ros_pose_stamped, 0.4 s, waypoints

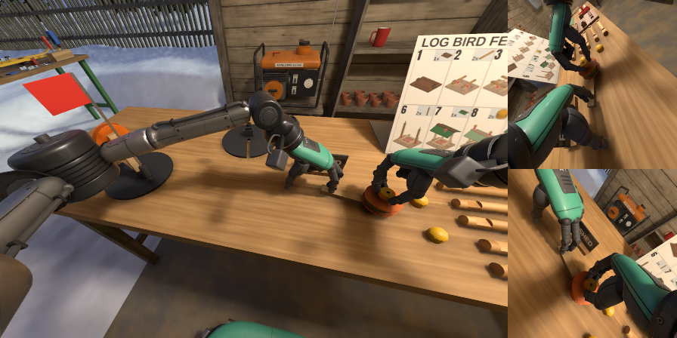R 471 -202 53, -1 1 -100, 93 36 -1, 19, tips 15 29 124, 24 62 126, 6 63 125, -10 43 56, -22 41 51. L 487 -48 28, 1 -2 -100, -13 99 -2, 87, tips 15 4 125, 24 -97 125, 6 -98 125, -10 -40 66, -21 -40 59. Base. Head 11 30. Camera 212 18 360, 68 17 -72, 19 -98 -6
right_pose: {position: {x: 0.4714, y: -0.2022, z: 0.0530}, orientation: {x: -0.567, y: -0.824, z: 0.002, w: 0.008}}
right_gripper: {position: 0.0186}
right_thumb: {thumb_x: 0.0149, thumb_y: 0.0292, thumb_z: 0.1238}
right_index: {index_x: 0.0242, index_y: 0.0624, index_z: 0.1256}
right_middle: {middle_x: 0.0063, middle_y: 0.0634, middle_z: 0.1246}
right_ring: {ring_x: -0.0104, ring_y: 0.0427, ring_z: 0.0559}
right_little: {little_x: -0.0220, little_y: 0.0415, little_z: 0.0509}
left_pose: {position: {x: 0.4871, y: -0.0480, z: 0.0275}, orientation: {x: -0.067, y: 0.998, z: -0.009, w: 0.003}}
left_gripper: {position: 0.0868}
left_thumb: {thumb_x: 0.0150, thumb_y: 0.0041, thumb_z: 0.1245}
left_index: {index_x: 0.0239, index_y: -0.0975, index_z: 0.1253}
left_middle: {middle_x: 0.0063, middle_y: -0.0980, middle_z: 0.1254}
left_ring: {ring_x: -0.0097, ring_y: -0.0403, ring_z: 0.0663}
left_little: {little_x: -0.0215, little_y: -0.0396, little_z: 0.0592}
base: {forward: 0.0000, left: 0.0000, turn_left: 0.000}
head: {pan: 0.198, tilt: 0.516}

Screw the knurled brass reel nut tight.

right_pose: {position: {x: 0.4719, y: -0.2022, z: 0.0521}, orientation: {x: -0.612, y: -0.791, z: 0.003, w: 0.004}}
right_gripper: {position: 0.0044}
right_thumb: {thumb_x: 0.0180, thumb_y: 0.0442, thumb_z: 0.1195}
right_index: {index_x: 0.0223, index_y: 0.0525, index_z: 0.1229}
right_middle: {middle_x: 0.0060, middle_y: 0.0566, middle_z: 0.1222}
right_ring: {ring_x: -0.0097, ring_y: 0.0414, ring_z: 0.0565}
right_little: {little_x: -0.0211, little_y: 0.0403, little_z: 0.0518}
left_pose: {position: {x: 0.4875, y: -0.0471, z: 0.0235}, orientation: {x: -0.069, y: 0.998, z: -0.004, w: 0.004}}
left_gripper: {position: 0.0864}
left_thumb: {thumb_x: 0.0150, thumb_y: 0.0038, thumb_z: 0.1240}
left_index: {index_x: 0.0241, index_y: -0.0983, index_z: 0.1247}
left_middle: {middle_x: 0.0061, middle_y: -0.0972, middle_z: 0.1262}
left_ring: {ring_x: -0.0097, ring_y: -0.0403, ring_z: 0.0664}
left_little: {little_x: -0.0207, little_y: -0.0395, little_z: 0.0575}
base: {forward: 0.0001, left: -0.0002, turn_left: 0.000}
head: {pan: 0.196, tilt: 0.517}
